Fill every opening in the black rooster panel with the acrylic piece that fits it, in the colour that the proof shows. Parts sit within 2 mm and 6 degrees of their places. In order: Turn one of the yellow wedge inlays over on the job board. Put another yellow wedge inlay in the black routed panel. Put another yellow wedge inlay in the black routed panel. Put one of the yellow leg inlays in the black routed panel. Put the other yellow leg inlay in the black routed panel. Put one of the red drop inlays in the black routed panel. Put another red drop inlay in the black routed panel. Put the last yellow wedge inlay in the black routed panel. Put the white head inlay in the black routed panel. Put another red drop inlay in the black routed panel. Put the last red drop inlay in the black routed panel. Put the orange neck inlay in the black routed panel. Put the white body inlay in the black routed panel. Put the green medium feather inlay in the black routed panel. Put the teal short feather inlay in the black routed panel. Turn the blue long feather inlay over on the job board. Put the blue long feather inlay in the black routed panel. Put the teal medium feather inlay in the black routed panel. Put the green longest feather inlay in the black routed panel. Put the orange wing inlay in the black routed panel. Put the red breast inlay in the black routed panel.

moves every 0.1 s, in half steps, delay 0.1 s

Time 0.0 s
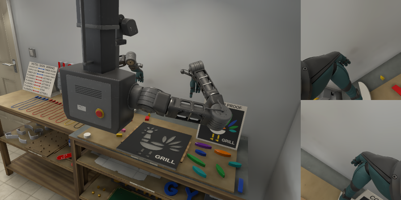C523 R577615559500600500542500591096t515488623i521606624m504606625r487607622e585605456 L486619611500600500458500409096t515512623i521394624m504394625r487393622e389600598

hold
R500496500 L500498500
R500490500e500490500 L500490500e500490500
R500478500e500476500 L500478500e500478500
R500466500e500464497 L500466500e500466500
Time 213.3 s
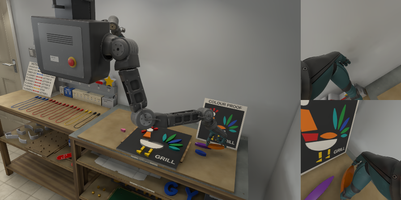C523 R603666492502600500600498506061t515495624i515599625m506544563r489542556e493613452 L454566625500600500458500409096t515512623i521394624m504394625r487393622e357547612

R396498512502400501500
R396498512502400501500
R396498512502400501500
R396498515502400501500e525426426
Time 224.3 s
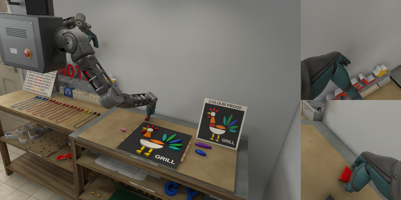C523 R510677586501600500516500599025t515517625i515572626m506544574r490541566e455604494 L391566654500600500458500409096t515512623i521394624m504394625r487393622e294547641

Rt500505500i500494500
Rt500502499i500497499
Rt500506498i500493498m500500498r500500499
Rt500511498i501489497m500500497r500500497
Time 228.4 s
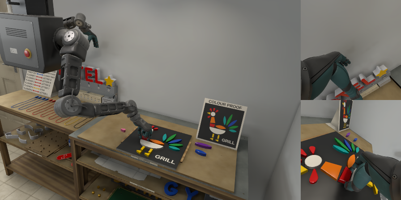C523 R504673511505600504592497461022t515520624i514569625m507545563r490542556e411605461 L391566654500600500458500409096t515512623i521394624m504394625r487393622e294547641

R502508501
hold
hold
hold
hold
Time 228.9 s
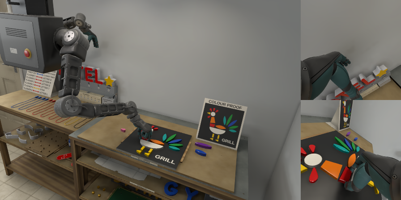C523 R504674511505600504592497461022t515520624i514569625m507545563r490542556e411605462 L391566654500600500458500409096t515512623i521394624m504394625r487393622e294547641

hold
R500500500t500507499i502492498
R500502500500502500500t501500500i500499500
Rt500498500i500502500
R500500500500500500500t500496500i499504500
R500496500500498500500t500494500i500509500m500499503r500499503
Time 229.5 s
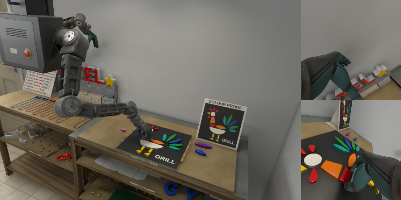C523 R504675511505600504592497461026t515517624i514571625m507545563r490542556e411606462 L391566654500600500458500409096t515512623i521394624m504394625r487393622e294547641

R500492500t500496500m500499507r500499505
R500482500t501500500i501504500m500498507r500498506
R500472500t500502500m500500506r500499506
R501466498m500500504r500499505
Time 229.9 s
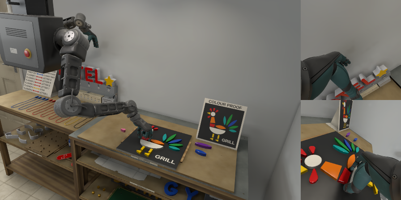C523 R504671511505600504592497461031t515515624i515578626m507543571r490540562e411605461 L391566654500600500458500409096t515512623i521394624m504394625r487393622e294547641

R500468500m500500503
R500480500r500500502
hold
Rm500500501
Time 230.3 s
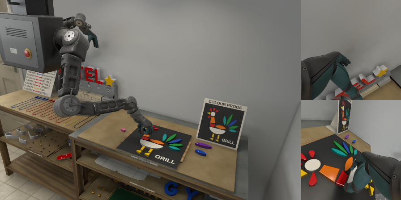C523 R504667511505600504592497461030t515515624i515578626m507543574r490540566e410604460 L391566654500600500458500409096t515512623i521394624m504394625r487393622e294547641

hold
R497498500t500494500i500506500
R485484503t500484500i500516500e497492488
R466466504e493480474
R447442506e488466460
R430424508e475464460
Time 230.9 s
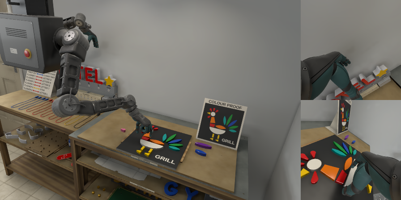C523 R500662512505600504592497461052t515501624i515593626m507543574r490540566e409600455 L391566654500600500458500409096t515512623i521394624m504394625r487393622e294547641

R423416511e474460459
R423416511e485456458
R437432509e493462467
R454452507e492478481
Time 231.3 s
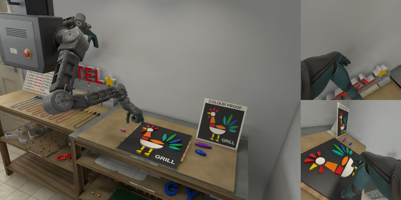C523 R484645514505600504592497462054t515499624i515594626m507543574r490540566e405592447 L391566654500600500458500409096t515512623i521394624m504394625r487393622e294547641

R476476504
hold
hold
R500500500
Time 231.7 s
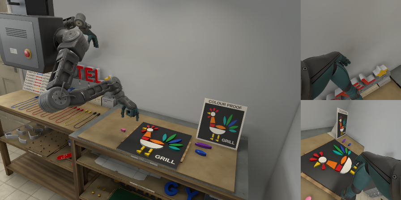C523 R480641515505600504592497461054t515499624i515594626m507543574r490540566e404591446 L391566654500600500458500409096t515512623i521394624m504394625r487393622e294547641

hold
hold
hold
hold
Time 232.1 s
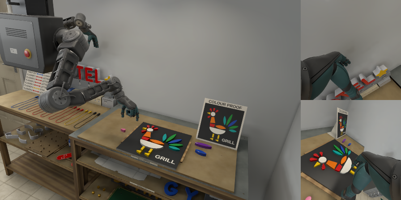C523 R480641515504600504592497462054t515499624i515594626m507543574r490540566e404591446 L391566654500600500458500409096t515512623i521394624m504394625r487393622e294547641

hold
hold
hold
hold
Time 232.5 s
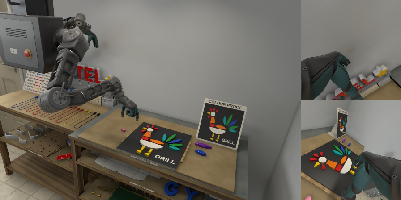C523 R480641515504600504592497462054t515499624i515594626m507543574r490540566e404591446 L391566654500600500458500409096t515512623i521394624m504394625r487393622e294547641

done
